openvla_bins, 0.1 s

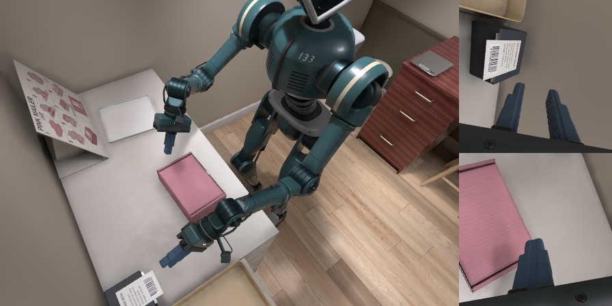R -207 -10 935, -24 90 36, -81 2 -59, 0. L -162 289 740, -78 63 1, -29 -35 -89, 28. Base. Camera 977, 5 -58 -81

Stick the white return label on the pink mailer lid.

128 133 135 128 128 128 1 128 133 135 128 128 128 65 128 128 128
